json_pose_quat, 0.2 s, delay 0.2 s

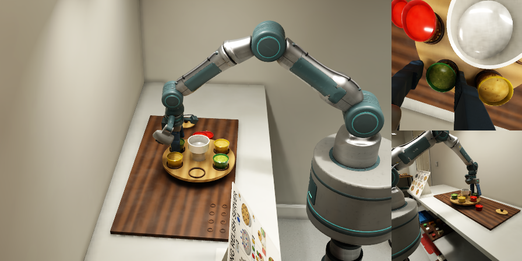R 673 -40 942, 0 -13 -99, 4 99 -13, 67. Base. Camera 414 1546 2026, 10 -84 -53, -99 -11 0
{"arm": {"position": [0.673, -0.040, 0.942], "rotation": [0.000, 0.019, 0.998, -0.065], "gripper": 0.067}, "base": [0.000, 0.000, 0.000]}

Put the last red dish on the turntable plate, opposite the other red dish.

{"arm": {"position": [0.673, -0.034, 0.984], "rotation": [-0.001, 0.015, 0.998, -0.065]}}
